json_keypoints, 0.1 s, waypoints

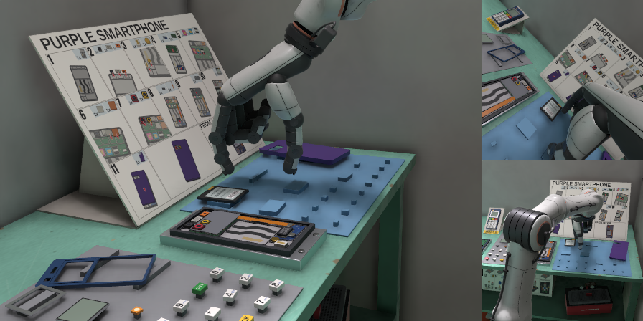R 688 -125 816, -2 -2 -100, 95 30 -2, 51, tips 21 16 177, 21 116 178, 9 62 105, -14 57 94, -30 56 84. Base. Camera 281 654 1098, 47 -83 -30, -88 -47 -5
{"arm": {"points": [689.9, -122.3, 935.7, 653.7, -135.2, 816.6, 721.9, -113.8, 815.0], "thumb": [21.3, 16.0, 176.5], "index": [21.4, 115.9, 177.8], "middle": [8.8, 61.6, 105.2], "ring": [-13.8, 57.0, 93.5], "little": [-30.0, 55.5, 84.2]}, "base": [0.0, 0.0, 0.000]}

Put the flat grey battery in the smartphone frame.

{"arm": {"points": [690.4, -119.4, 935.3, 658.6, -129.4, 815.8, 720.1, -115.3, 814.9], "thumb": [21.4, 22.7, 171.6], "index": [21.5, 107.6, 167.5], "middle": [8.8, 61.4, 105.0], "ring": [-13.9, 56.9, 93.6], "little": [-29.7, 55.6, 83.8]}, "base": [0.0, -0.2, -0.001]}
